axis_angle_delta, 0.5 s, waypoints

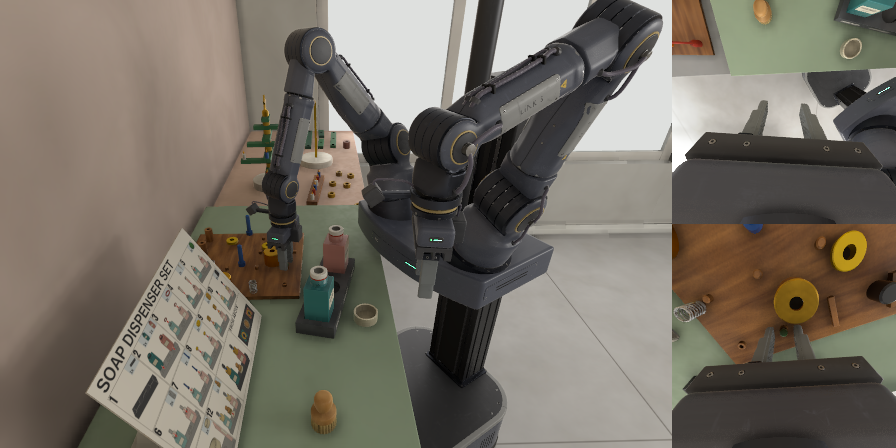R 398 -182 34, 0 0 -100, -74 -67 0, 27. L 382 293 281, 0 0 -100, -63 -78 0, 46. Base. Camera 768 644 672, -47 -73 -50, -84 54 0

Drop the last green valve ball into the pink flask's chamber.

right position: 0.0 0.0 -0.2; rotation: 0.01 0.20 0.98 0.5; gripper: 0.8
left position: 0.0 0.0 0.0; rotation: -0.52 -0.26 0.82 0.2
base: 0.0 0.0 0.0
